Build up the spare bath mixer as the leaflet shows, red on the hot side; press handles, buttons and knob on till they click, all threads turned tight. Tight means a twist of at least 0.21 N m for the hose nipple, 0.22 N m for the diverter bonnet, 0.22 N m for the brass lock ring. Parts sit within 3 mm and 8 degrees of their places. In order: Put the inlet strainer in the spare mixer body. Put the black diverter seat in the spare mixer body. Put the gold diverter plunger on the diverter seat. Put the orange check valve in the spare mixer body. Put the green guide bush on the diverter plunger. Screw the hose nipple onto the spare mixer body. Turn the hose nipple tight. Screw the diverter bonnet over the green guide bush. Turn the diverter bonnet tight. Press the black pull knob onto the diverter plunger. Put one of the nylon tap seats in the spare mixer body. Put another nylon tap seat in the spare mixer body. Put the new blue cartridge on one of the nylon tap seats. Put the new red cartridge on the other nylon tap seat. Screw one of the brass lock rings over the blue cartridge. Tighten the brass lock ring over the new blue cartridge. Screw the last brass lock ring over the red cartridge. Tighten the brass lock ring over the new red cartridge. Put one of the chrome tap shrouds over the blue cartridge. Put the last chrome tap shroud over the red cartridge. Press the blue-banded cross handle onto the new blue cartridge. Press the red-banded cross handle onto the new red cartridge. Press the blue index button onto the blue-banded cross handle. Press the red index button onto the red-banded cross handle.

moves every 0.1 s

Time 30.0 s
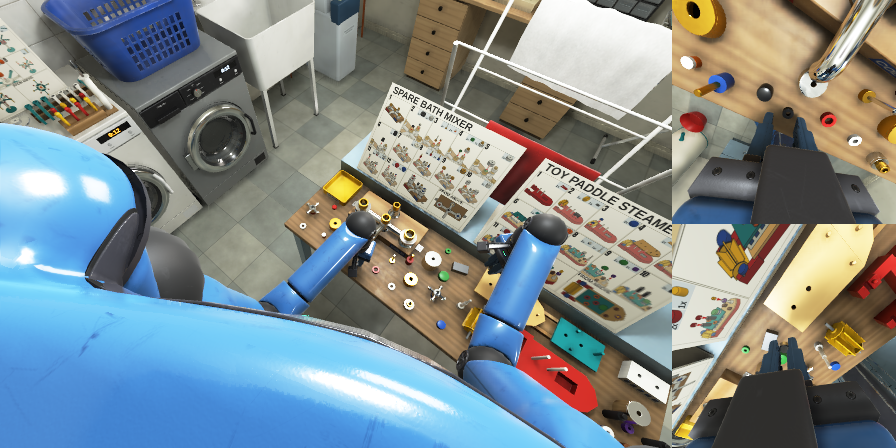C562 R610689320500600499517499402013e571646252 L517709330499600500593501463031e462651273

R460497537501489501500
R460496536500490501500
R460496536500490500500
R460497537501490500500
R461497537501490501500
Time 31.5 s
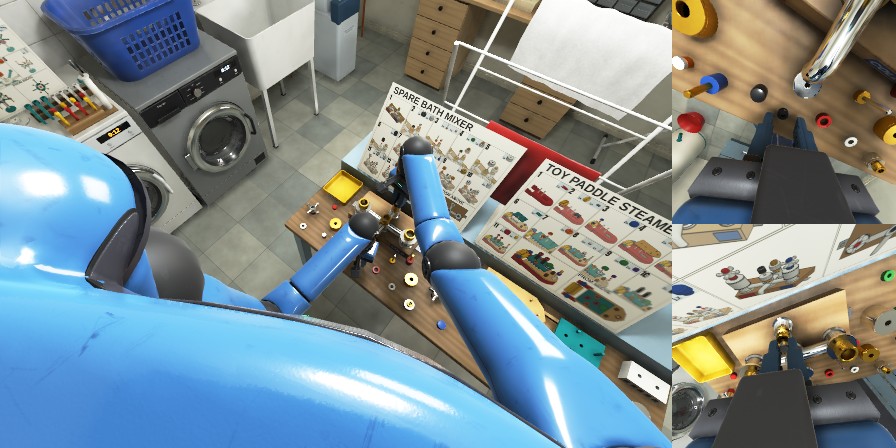C562 R552689373500600499565499424013e555620294 L519709330500600500593500463031e463651273

hold
hold
hold
hold
R499503500 L499506501500494500500
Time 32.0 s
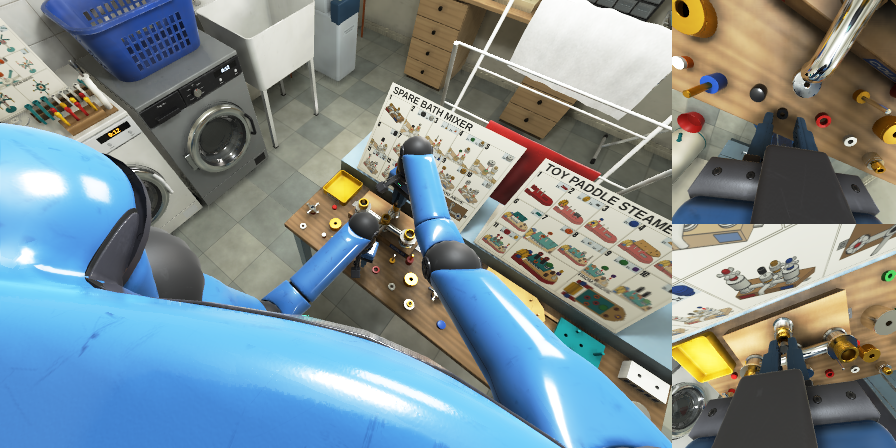C562 R552689373500600500564500424013e554620294 L519709330500600500593500464031e463651273

R499505500 L498512502500489500500
R500505501 L499514502500492500500
R500503501 L500514501500497500500
R500503500 L500509500
R500504499
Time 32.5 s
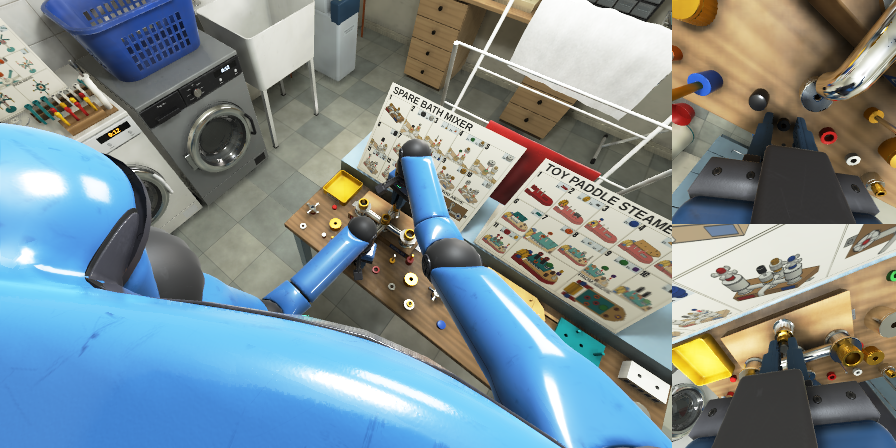C562 R551692373500600499564499424013e554619295 L518716331500600500597500474031e463651273

hold
R500501500
hold
R500500500
R500500500500499500511 L500500500500500500482
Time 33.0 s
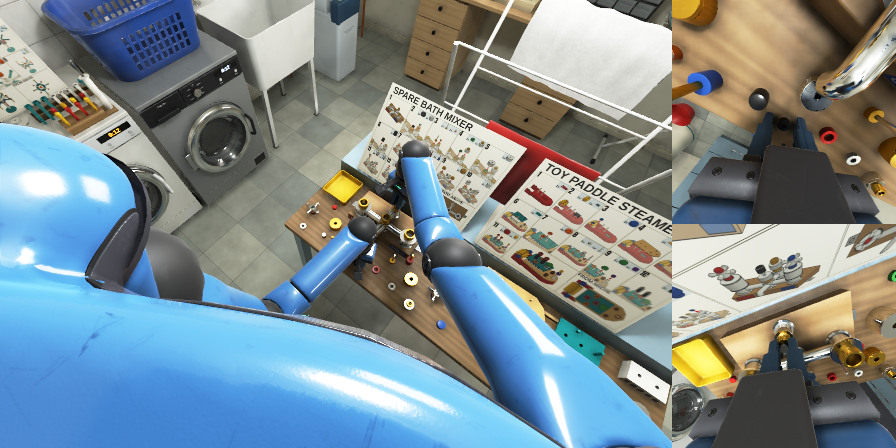C562 R552693373500600500565500424013e554619295 L518715331500600500597500474031e463651273

hold
hold
hold
hold
hold
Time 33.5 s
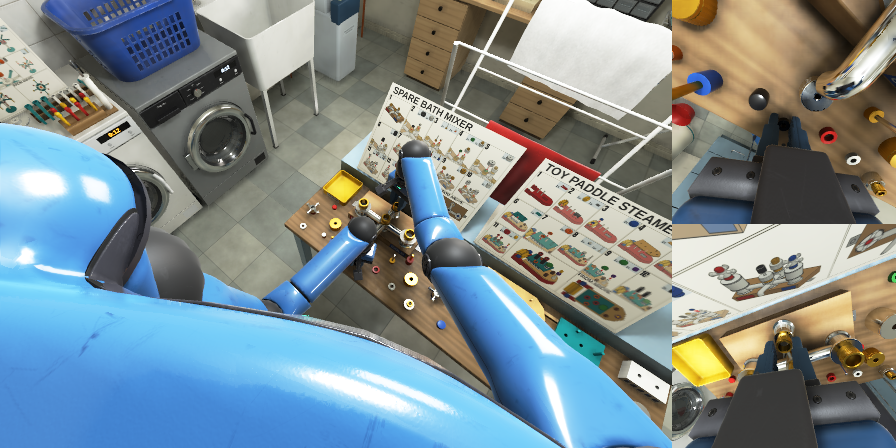C562 R552693373500600500565500424024e554619295 L518715331500600500597500474017e463651273

R500498499 L500500500500500500494
R502493495
R505488488 L500498499
R512490475 L500489500
R518495461 L501478501
